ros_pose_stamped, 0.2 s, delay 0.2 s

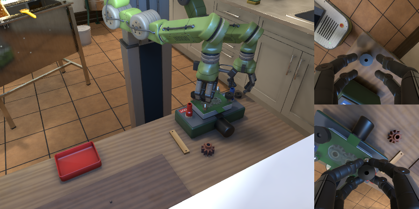R 519 -54 1019, 0 -1 -100, 60 -80 0, 8, tips 19 -13 145, 18 11 146, -18 12 146, -18 -11 145. L 424 214 915, 0 0 -100, 78 62 0, 34, tips 18 25 147, 18 -25 147, -18 -25 147, -18 25 147. Base. Camera 1087 -517 1548, -71 34 -61, 45 89 -3
right_pose: {position: {x: 0.5189, y: -0.0544, z: 1.0186}, orientation: {x: 0.949, y: 0.314, z: -0.002, w: 0.003}}
right_gripper: {position: 0.0080}
right_thumb: {thumb_x: 0.0188, thumb_y: -0.0126, thumb_z: 0.1448}
right_index: {index_x: 0.0184, index_y: 0.0114, index_z: 0.1455}
right_middle: {middle_x: -0.0184, middle_y: 0.0120, middle_z: 0.1455}
right_ring: {ring_x: -0.0184, ring_y: -0.0113, ring_z: 0.1450}
left_pose: {position: {x: 0.4240, y: 0.2139, z: 0.9153}, orientation: {x: 0.435, y: 0.900, z: 0.001, w: 0.000}}
left_gripper: {position: 0.0342}
left_thumb: {thumb_x: 0.0182, thumb_y: 0.0249, thumb_z: 0.1468}
left_index: {index_x: 0.0184, index_y: -0.0253, index_z: 0.1470}
left_middle: {middle_x: -0.0184, middle_y: -0.0254, middle_z: 0.1468}
left_ring: {ring_x: -0.0184, ring_y: 0.0250, ring_z: 0.1466}
base: {forward: 0.0000, left: 0.0000, turn_left: 0.000}

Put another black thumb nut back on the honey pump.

right_pose: {position: {x: 0.5206, y: -0.0524, z: 1.0026}, orientation: {x: 0.948, y: 0.318, z: 0.001, w: 0.000}}
right_gripper: {position: 0.0000}
right_thumb: {thumb_x: 0.0184, thumb_y: -0.0075, thumb_z: 0.1428}
right_index: {index_x: 0.0174, index_y: 0.0025, index_z: 0.1425}
right_middle: {middle_x: -0.0194, middle_y: 0.0021, middle_z: 0.1415}
right_ring: {ring_x: -0.0194, ring_y: -0.0004, ring_z: 0.1401}
left_pose: {position: {x: 0.4238, y: 0.2138, z: 0.9154}, orientation: {x: 0.435, y: 0.900, z: 0.000, w: 0.000}}
left_gripper: {position: 0.0344}
left_thumb: {thumb_x: 0.0180, thumb_y: 0.0252, thumb_z: 0.1467}
left_index: {index_x: 0.0184, index_y: -0.0251, index_z: 0.1470}
left_middle: {middle_x: -0.0184, middle_y: -0.0257, middle_z: 0.1467}
left_ring: {ring_x: -0.0184, ring_y: 0.0248, ring_z: 0.1467}
